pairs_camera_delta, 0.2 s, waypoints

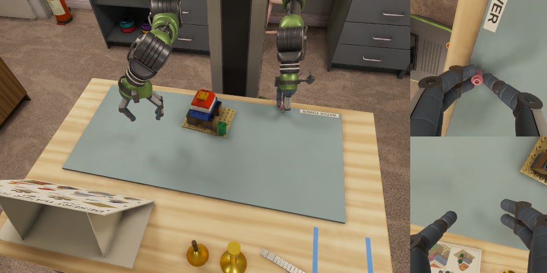R -185 -66 912, 6 60 80, 99 -16 4, 60, tips 0 -39 146, 12 38 147, -12 38 147. L 274 -107 1044, 7 60 80, 0 80 -60, 8, tips 0 14 145, 12 -11 147, -12 -12 147. Base. Camera 816, -6 -60 -80

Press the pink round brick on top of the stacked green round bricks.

R: position x=+0 y=+0 z=+0 grip=+1 thumb thumb_x=+0 thumb_y=+0 thumb_z=+0 index index_x=+0 index_y=+0 index_z=+1 middle middle_x=+0 middle_y=+0 middle_z=+0 | L: position x=+0 y=+0 z=+0 grip=-8 thumb thumb_x=+0 thumb_y=-7 thumb_z=-3 index index_x=+0 index_y=+3 index_z=-2 middle middle_x=+0 middle_y=+4 middle_z=-2 | base forward=+0 left=+0 turn_left=+0.0
